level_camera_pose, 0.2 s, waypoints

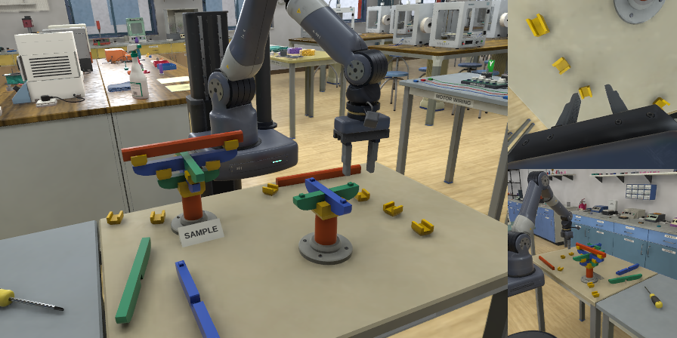R 224 338 810, -1 100 0, -97 -1 -24, 48. Base. Camera 435, -2 38 93, 100 4 0
R556584453499600500403499476048 B500500500

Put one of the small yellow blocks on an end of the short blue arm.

R560592459499600501402500479048
